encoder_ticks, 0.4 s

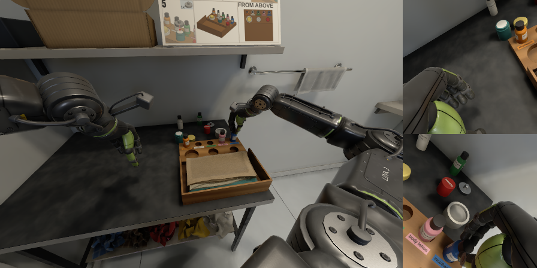R joints 83 90 -70 109 73 -70 35, 448 -470 92, 3 1 -100, 97 -23 2, 13, tips 14 33 125, 24 61 125, 6 61 125, -10 43 56, -22 42 51. L joints 130 15 -109 101 -79 61 -108, 438 -46 160, -16 -6 -99, -96 25 14, 46, tips 15 -16 124, 21 -77 125, 4 -78 125, -13 -78 122, -28 -80 109. Torso joints 239. Base. Head -33 35. Camera 94 -51 444, 68 -45 -58, -55 -84 0
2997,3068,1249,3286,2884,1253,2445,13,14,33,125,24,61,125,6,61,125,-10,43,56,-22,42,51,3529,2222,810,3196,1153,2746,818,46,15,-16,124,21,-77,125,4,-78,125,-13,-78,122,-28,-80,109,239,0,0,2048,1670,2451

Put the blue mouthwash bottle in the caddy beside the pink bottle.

2995,3068,1248,3285,2884,1255,2445,20,15,28,125,24,65,125,6,65,125,-10,42,56,-21,42,50,3529,2222,810,3196,1153,2746,818,46,15,-16,124,21,-78,125,4,-78,125,-13,-77,122,-28,-79,109,239,0,0,2048,1671,2451
